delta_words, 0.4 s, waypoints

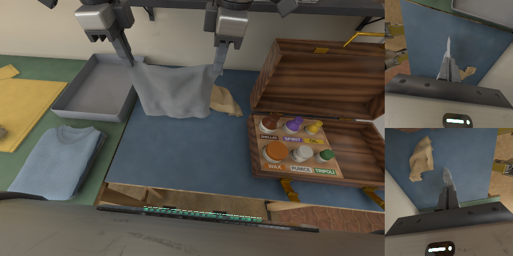R 61 222 316, -7 100 1, -10 0 -100, 2. L -158 223 338, 7 100 -1, 9 0 100, 2. Base. Head 5 58. Camera 486, 0 85 53, 100 0 0

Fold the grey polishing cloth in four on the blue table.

R down 12 away 2 open 3 L left 1 down 11 away 3 open 3 B500500500
